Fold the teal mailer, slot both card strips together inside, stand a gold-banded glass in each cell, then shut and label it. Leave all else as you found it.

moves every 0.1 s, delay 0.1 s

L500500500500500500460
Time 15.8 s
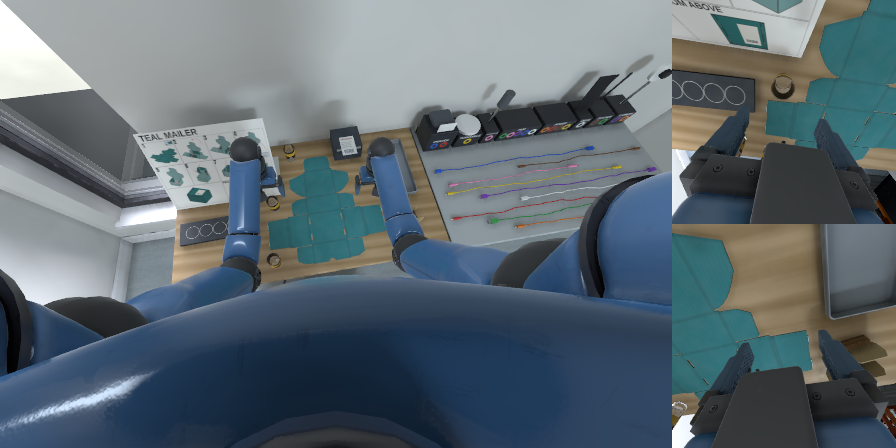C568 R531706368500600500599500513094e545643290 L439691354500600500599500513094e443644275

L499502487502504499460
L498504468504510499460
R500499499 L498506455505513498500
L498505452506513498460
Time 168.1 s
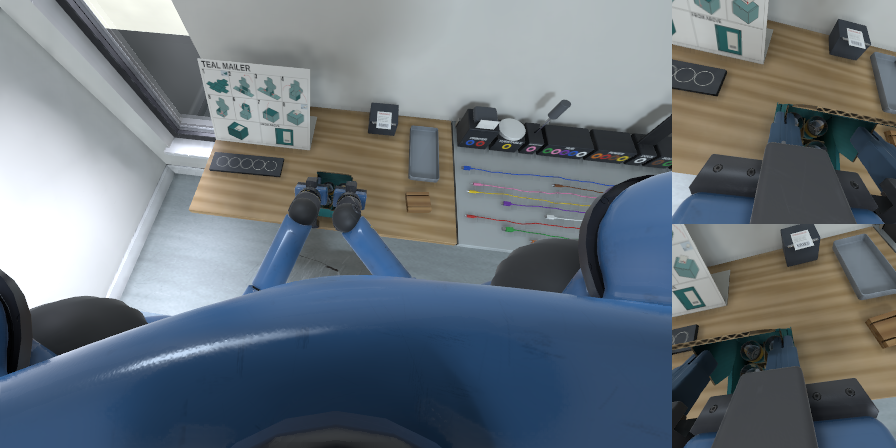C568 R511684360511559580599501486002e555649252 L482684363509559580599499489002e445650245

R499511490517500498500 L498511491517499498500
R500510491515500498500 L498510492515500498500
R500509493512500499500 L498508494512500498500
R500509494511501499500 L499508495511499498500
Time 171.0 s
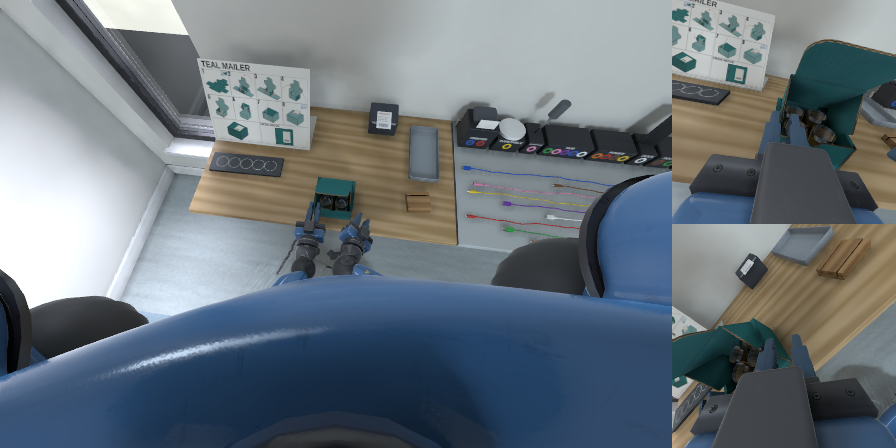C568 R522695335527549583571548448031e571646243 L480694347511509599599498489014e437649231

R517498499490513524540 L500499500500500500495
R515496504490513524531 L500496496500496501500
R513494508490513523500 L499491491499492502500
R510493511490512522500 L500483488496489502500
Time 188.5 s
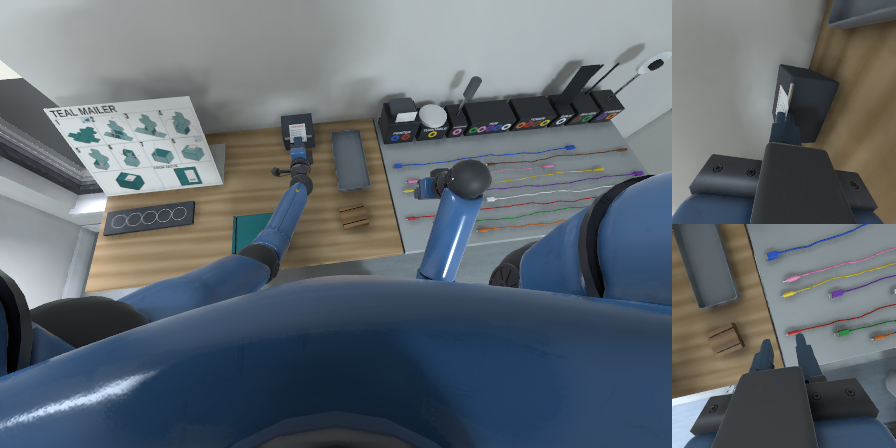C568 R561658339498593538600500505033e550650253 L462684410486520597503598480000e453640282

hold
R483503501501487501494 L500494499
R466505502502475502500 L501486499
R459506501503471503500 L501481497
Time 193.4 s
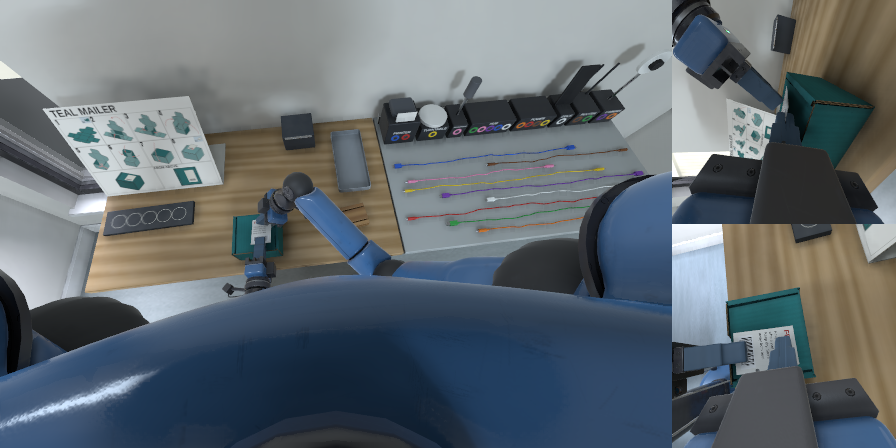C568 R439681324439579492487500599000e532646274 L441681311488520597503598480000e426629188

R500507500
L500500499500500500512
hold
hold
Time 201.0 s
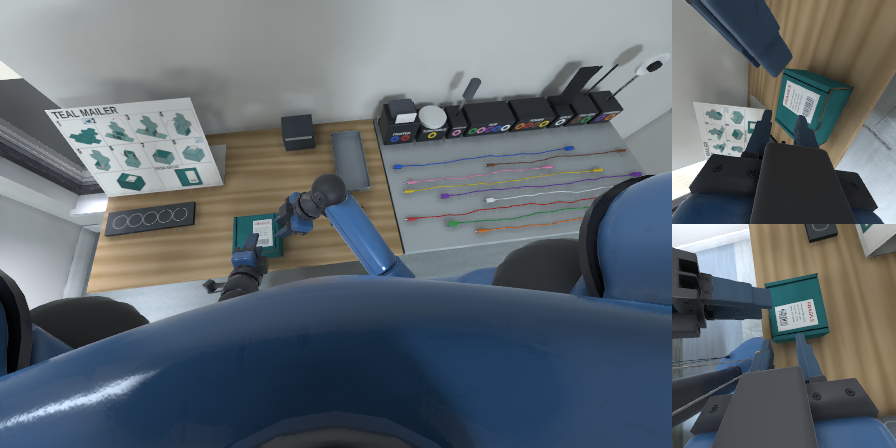C568 R459663313439579492487500599034e544650263 L442668305489559580507581441034e428625180

R500476499e499479501 L500476499e500479499
R500477500e499480501 L500477500e500480500
R500481500e500480500 L500481500e500480500
R500489500e502483498 L500489500e500483501
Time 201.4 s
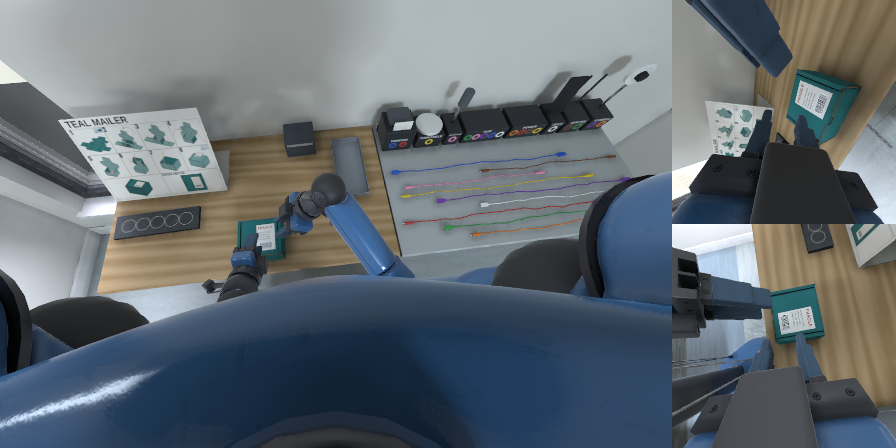C568 R458663313439579492487500599034e544650264 L442667304489559580507581441034e428625180

hold
hold
hold
hold
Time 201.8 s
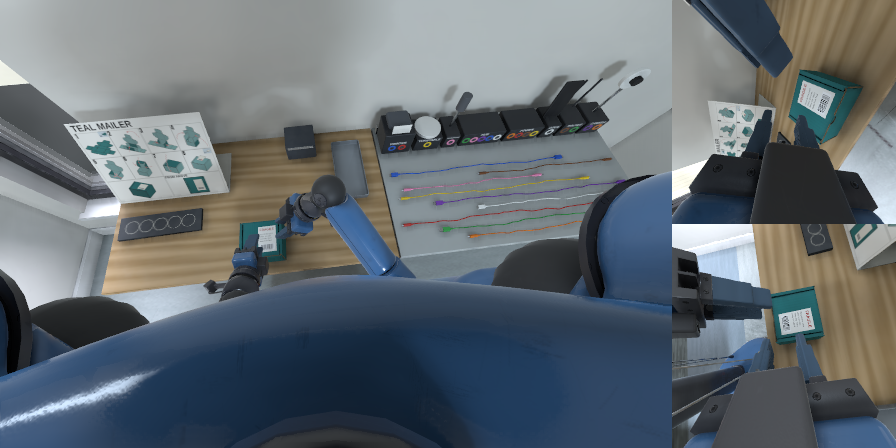C568 R459664312439579492487500599034e545649263 L442668304489559580507581441034e428624181

hold
hold
hold
hold
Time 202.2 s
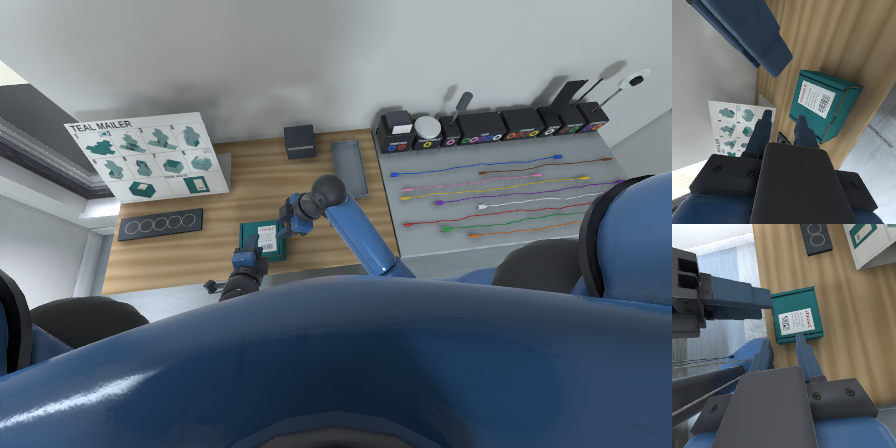C568 R459664312439579492487500599034e545649263 L442668304489559580507581441034e428624181

hold
hold
hold
hold
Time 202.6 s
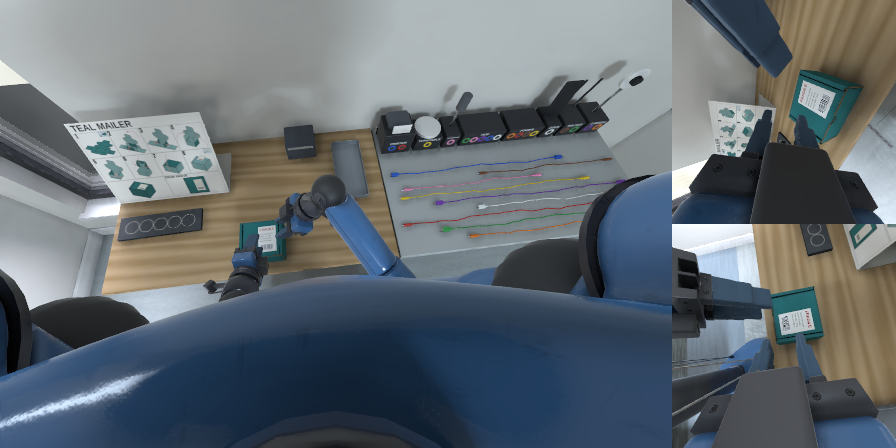C568 R458664312439579492487500599034e545649263 L442668304489559580507581441034e428624181

done
